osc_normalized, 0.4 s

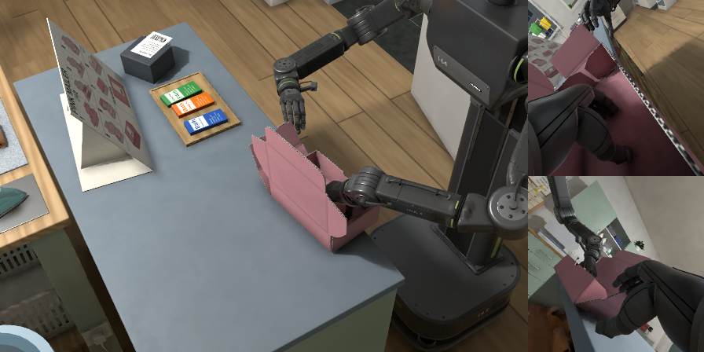R 440 -221 921, 34 73 -59, 22 55 80, 55, tips 13 6 105, 18 73 106, 3 73 105, -11 76 103, -23 75 91. L 488 30 874, 2 -1 -100, -18 98 -1, 54, tips 9 -6 104, 16 -73 105, 3 -72 105, -10 -73 102, -23 -74 92. Base. Camera 1078 806 2089, -30 -59 -75, -87 50 -5

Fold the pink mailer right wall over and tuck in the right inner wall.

[0.042, -0.039, -0.015, -0.067, -0.155, 0.259, -0.37, 0.000, 0.000, 0.000, 0.000, 0.000, 0.000, 0.000, 0.000, 0.000, -0.002, -0.006, -0.005, 0.000, 0.000, 0.000, 0.002, 0.000, -0.001, 0.000, 0.000, 0.000, -0.33, 0.000, 0.000, 0.000, 0.000, 0.000, 0.000, 0.000, 0.000, 0.000, 0.000, 0.000, 0.000, 0.000, 0.000, 0.000, 0.000, 0.000, 0.000]
